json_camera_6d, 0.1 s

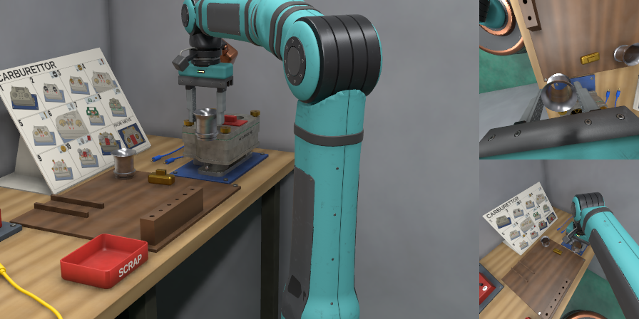R -73 -92 1562, 0 95 30, -93 -11 36, 56. Camera 539, 0 -95 -30
{"arm": {"position": [-0.073, -0.092, 1.562], "rotation": [-0.377, 0.279, -0.883, -0.926, -0.114, 0.360], "gripper": 0.056}}

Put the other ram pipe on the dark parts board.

{"arm": {"position": [-0.078, -0.025, 1.550], "rotation": [-0.719, 0.211, -0.662, -0.695, -0.215, 0.686], "gripper": 0.046}}
